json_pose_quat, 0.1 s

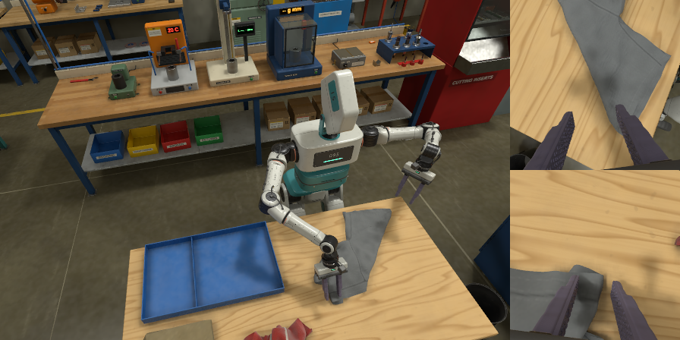R 667 -191 35, 42 0 -91, 0 -100 0, 47. L 378 284 202, 17 -30 -94, -87 -50 0, 60. Base. Camera 1160 -601 1386, -70 14 -70, 24 97 -4
{"right": {"position": [0.667, -0.191, 0.035], "rotation": [0.002, -0.976, -0.002, -0.217], "gripper": 0.047}, "left": {"position": [0.378, 0.284, 0.202], "rotation": [0.086, 0.853, -0.492, 0.152], "gripper": 0.060}, "base": [0.000, 0.000, 0.000]}

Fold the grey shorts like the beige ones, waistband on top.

{"right": {"position": [0.668, -0.191, 0.029]}, "left": {"position": [0.378, 0.283, 0.202]}}
